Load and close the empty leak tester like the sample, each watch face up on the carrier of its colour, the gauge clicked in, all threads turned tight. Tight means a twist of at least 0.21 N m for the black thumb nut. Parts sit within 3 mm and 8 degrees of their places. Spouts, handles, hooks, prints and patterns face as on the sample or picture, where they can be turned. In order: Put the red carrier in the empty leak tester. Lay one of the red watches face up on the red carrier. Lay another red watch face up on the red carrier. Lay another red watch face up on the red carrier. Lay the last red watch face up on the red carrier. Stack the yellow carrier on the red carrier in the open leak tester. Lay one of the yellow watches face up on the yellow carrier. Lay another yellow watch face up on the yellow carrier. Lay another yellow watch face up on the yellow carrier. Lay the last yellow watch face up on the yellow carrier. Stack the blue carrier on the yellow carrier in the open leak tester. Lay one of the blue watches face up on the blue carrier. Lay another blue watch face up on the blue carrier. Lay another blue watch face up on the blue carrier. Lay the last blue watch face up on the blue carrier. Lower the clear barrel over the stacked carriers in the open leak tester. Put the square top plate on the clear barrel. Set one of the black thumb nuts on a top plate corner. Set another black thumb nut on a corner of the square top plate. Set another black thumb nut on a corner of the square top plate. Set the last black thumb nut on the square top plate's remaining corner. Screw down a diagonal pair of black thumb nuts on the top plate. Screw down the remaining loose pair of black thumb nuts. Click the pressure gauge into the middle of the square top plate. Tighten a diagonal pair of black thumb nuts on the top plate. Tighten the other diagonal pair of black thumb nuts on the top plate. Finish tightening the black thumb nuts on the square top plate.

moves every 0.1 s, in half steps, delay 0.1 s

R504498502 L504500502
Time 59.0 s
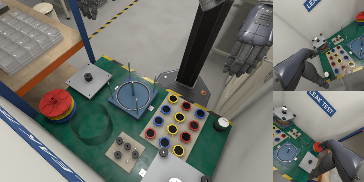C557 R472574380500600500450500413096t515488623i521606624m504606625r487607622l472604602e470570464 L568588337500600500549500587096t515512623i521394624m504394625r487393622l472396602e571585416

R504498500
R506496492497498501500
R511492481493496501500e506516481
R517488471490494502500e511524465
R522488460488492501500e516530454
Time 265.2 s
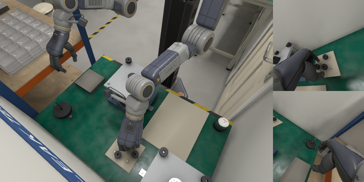C557 R426630369507600495443500418051t515513625i524580626m506580625r490540566l478539560e484611445 L488657295500600501530499595023t515480624i515427625m506457574r490460566l479461560e555604373

L500506504
L500502504
hold
hold
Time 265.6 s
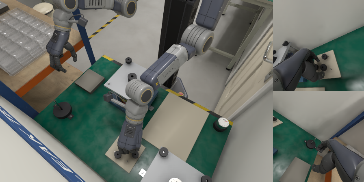C557 R426630369507600495443500418051t515513625i524580626m506580625r490540566l478539560e484611445 L488660294500600500530500595023t515480624i515427625m506457574r490460566l479461560e554603373

hold
L501506503
L501516503
L501520503
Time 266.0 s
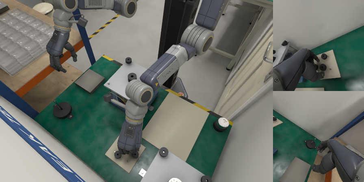C557 R426630369507600495443500418051t515513625i524580626m506580625r490540566l478539560e484611445 L488661294500600500530500595023t515480624i515427625m506457574r490460566l479461560e554603373

L501520503
L502518501499500502500
L502514501
L502506501
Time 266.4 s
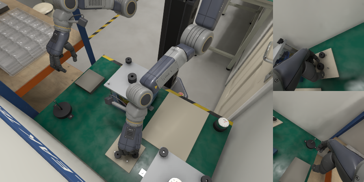C557 R426630369507600495443500418051t515513625i524580626m506580625r490540566l478539560e484611445 L488666294500600500530500595023t515480624i515427625m506457574r490460566l479461560e553603373

hold
hold
Lt500495500i500505500
hold
Lt500495500i500506500
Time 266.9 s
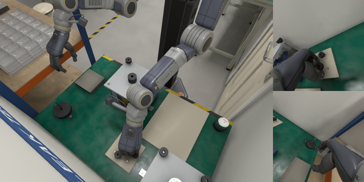C557 R426630369507600495443500418051t515513625i524580626m506580625r490540566l478539560e484611445 L488667294500600500530500595020t515478624i515429626m506457574r490460566l479461560e553603373

Lt500495500i500506500
Lt500496500i500506500
Lt500495500i500503500
Lt500496499i500505499l500500499
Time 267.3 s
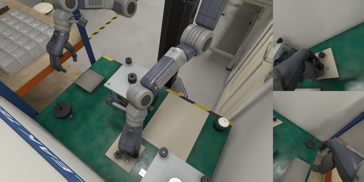C557 R426630369507600495443500418051t515513625i524580626m506580625r490540566l478539560e484611445 L488667294500600500530500595013t515473625i515434626m506457574r490460566l479461560e553603373

Lt501492498i501509497m500500498r500500498l500500498
Lt501489497i502513496m500500497r500500497l501500497
Li502511497m500500497r500500497
L501490503t501487497i501512497m500500497r500500497l501499497
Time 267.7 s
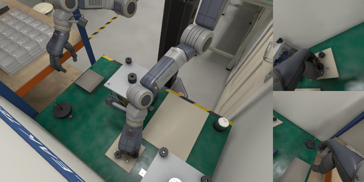C557 R426630369507600495443500418051t515513625i524580626m506580625r490540566l478539560e484611445 L488667294500600500530500595012t515473625i515435625m506457571r490460564l479461557e553603373

L501476503m500500497r500500497
L499460513500502500500m500500497r500500497l500500498
L492442529500508500500i502512497m500500497r500500497l500500498
L485432548500516500500
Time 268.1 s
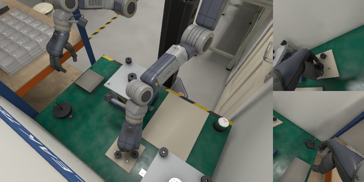C557 R426630369507600495443500418051t515513625i524580626m506580625r490540566l478539560e484611445 L487660296499600500531500595012t515473625i515435626m506456568r490460560l479460554e554603374

L481430564500520500500m500500497r500499497l500499498
L477432571501522498500
L477432573501522498500
L477432571500522500500m500499498r499499499l500499499
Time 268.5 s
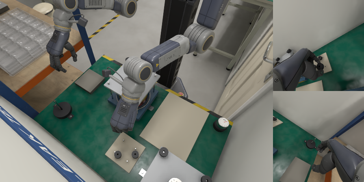C557 R426630369507600495443500418051t515513625i524580626m506580625r490540566l478539560e484611445 L483645309500600499545501589012t515473625i515435626m506456565r490459557l479459552e557607379

L478432569500522500500
L477434573500524500500
L477436573501524498500r500498499
L476446579503522499500
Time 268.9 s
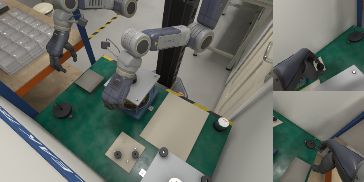C557 R426630369507600495443500418051t515513625i524580626m506580625r490540566l478539560e484611445 L477631324500600499560501580012t515473625i515435626m506455563r490458557l478458551e558608382

L474460585502522501500
L473482586500522500500
L474500578500520500500
L481514557500514500500
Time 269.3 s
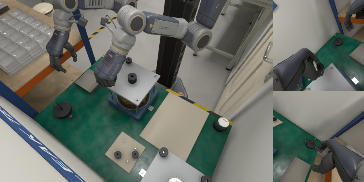C557 R426630369507600495443500418051t515513625i524580626m506580625r490540566l478539560e484611445 L471624342500600499572501569012t515473625i515435626m506455563r490457556l478458551e556608384

L492522527
L499520506
L502510501502500501500
hold
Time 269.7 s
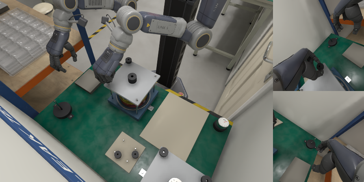C557 R426630369507600495443500418051t515513625i524580626m506580625r490540566l478539560e484611445 L469628348500600499575500566012t515473625i515435626m506455563r490457556l478458551e557609386

hold
hold
L503504499
L502510496
L503510497
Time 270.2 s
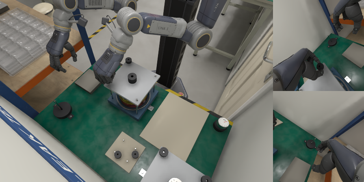C557 R426630369507600495443500418051t515513625i524580626m506580625r490540566l478539560e484611445 L469629348500600500575500566012t515473625i515435626m506455563r490457556l478458551e558609386

L503510499
L502508501
L502508501
hold
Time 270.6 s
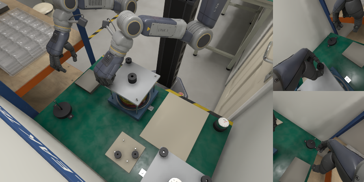C557 R426630369507600495443500418051t515513625i524580626m506580625r490540566l478539560e484611445 L469631347500600500575500566012t515473625i515436626m506455563r490457556l478458551e558609387

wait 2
Lt501494499i501506499
Lt500499500i500499500
Lt500501500i500498500
Lt500503500i500497500
Lt500504500i500497500
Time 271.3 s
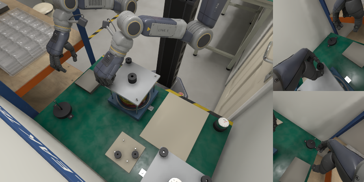C557 R426630369507600495443500418051t515513625i524580626m506580625r490540566l478539560e484611445 L469631347500600500575500566014t515474625i515434626m506455563r490457556l478458551e559610387

Lt500507500i500493500m500501503r500501502l500501501
Lt500504500m500501506r500500504l500502504
Lm500500506r500501504l500501503
Lm500500506l501501506
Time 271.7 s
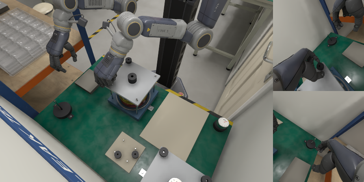C557 R426630369507600495443500418051t515513625i524580626m506580625r490540566l478539560e484611445 L469632347500600500575500566023t515480625i515427626m506456566r490458558l478460553e559610387

Lm500500505r500503504l501501504
L502490501m500500504r500502504l501501504
L502474501r500501505
L505464483500498500500r500500502
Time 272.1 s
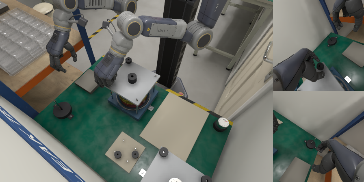C557 R426630369507600495443500418051t515513625i524580626m506580625r490540566l478539560e484611445 L469631347500600500575500566024t515480625i515426626m506456573r490460563l479461559e559609387

L509466449500496500500m500500501r500500502
L513482421500494500500
L515506406500492500500e495486463
L517528402500492500500
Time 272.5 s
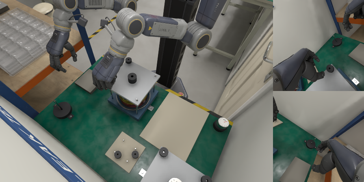C557 R426630369507600495443500418051t515513625i524580626m506580625r490540566l478539560e484611445 L471625337500600500573500568024t515480625i515426626m506456574r490460566l479461560e556607382

L517544407500492500500
L517554413499490502500
L515560417497490501500
L512564418497492501500
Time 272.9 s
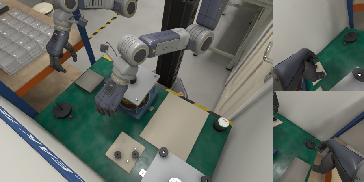C557 R426630369507600495443500418051t515513625i524580626m506580625r490540566l478539560e484611445 L474634316500600501569500573024t515480625i515426626m506456574r490460566l479461560e555605376

L512566418499492502500
L514564419499492502500
L513562421497492501500
L511556431498492499500
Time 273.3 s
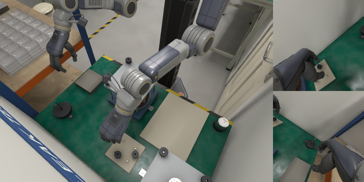C557 R426630369507600495443500418051t515513625i524580626m506580625r490540566l478539560e484611445 L477648298500600501564500577024t515480625i515426626m506456574r490460566l479461560e553601369

L508548451500494500500
L505534474
L501518492497498501500
hold
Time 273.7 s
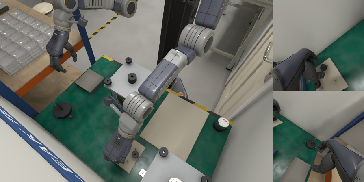C557 R426630369507600495443500418051t515513625i524580626m506580625r490540566l478539560e484611445 L479659286500600501561499579024t515480625i515426626m506456574r490460566l479461560e549594362

L500500504
hold
hold
hold
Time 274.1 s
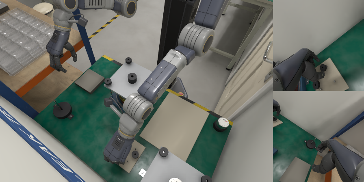C557 R426630369507600495443500418051t515513625i524580626m506580625r490540566l478539560e484611445 L479660286500600500560500580024t515480625i515426626m506456574r490460566l479461560e548594362

L503506503
L503516503
L503520503
L502520501
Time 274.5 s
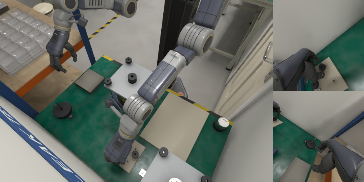C557 R426630369507600495443500418051t515513625i524580626m506580625r490540566l478539560e484611445 L479663286500600500560500580024t515480625i515426626m506456574r490460566l479461560e548594362

L502518501
L502514501
hold
hold
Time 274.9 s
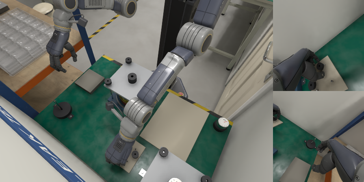C557 R426630369507600495443500418051t515513625i524580626m506580625r490540566l478539560e484611445 L479667286500600500560500580024t515480625i515426626m506456574r490460566l479461560e546592361

hold
hold
Lt500493500i500506500
hold
Lt500494500i500507500
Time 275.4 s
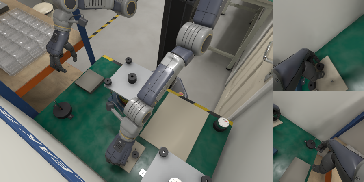C557 R426630369507600495443500418051t515513625i524580626m506580625r490540566l478539560e484611445 L479667286500600500560500580019t515477625i515429626m506456574r490460566l479461560e546592361

Lt500494500i500507500
Lt500494500i500507500
Lt500496499i500504499
Lt501492497i501508497m500500498r500499498l500499498
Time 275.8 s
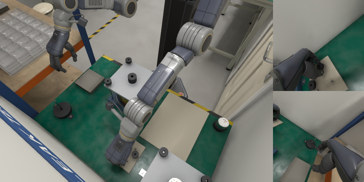C557 R426630369507600495443500418051t515513625i524580626m506580625r490540566l478539560e484611445 L479667286500600500560500580013t515473625i515434627m506456574r490460566l479461560e546592361

Lt502488496i502512496m500500497r500500497l501500497
L501490503t501487496m500500497r500500497l501500497
L503474503t501488497m500500497r500500497l501500497
L508454512m500500497r500500497
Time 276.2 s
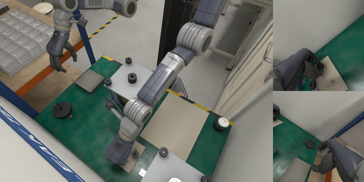C557 R426630369507600495443500418051t515513625i524580626m506580625r490540566l478539560e484611445 L479665286500600500560500580011t515472624i516435626m507456571r490460563l479461557e547593361

L516436529m500500497r500500497l500500498
L524424544m500500497r500500497l500500498
L530420555
L535420559m500500497r500499497l500499498
